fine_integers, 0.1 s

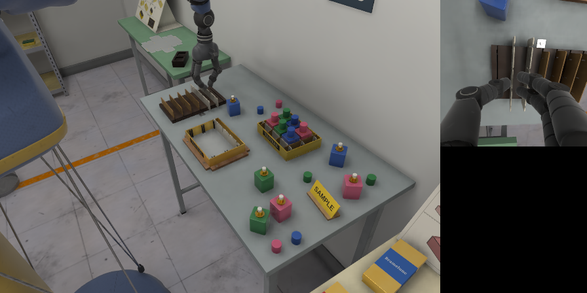R 802 166 83, -8 2 -100, -96 27 9, 10, tips 0 -17 176, 15 15 178, -15 15 178. Base. Camera 39 -762 748, 50 58 -65, 71 -70 -8
80164,16641,8290,18632,-24597,-1026,956,0,-1670,17646,1517,1531,17770,-1517,1542,17775,0,0,0

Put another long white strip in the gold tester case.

80280,16707,6752,18725,-24715,-948,968,0,-1637,17614,1517,1542,17766,-1517,1553,17771,1,-1,0
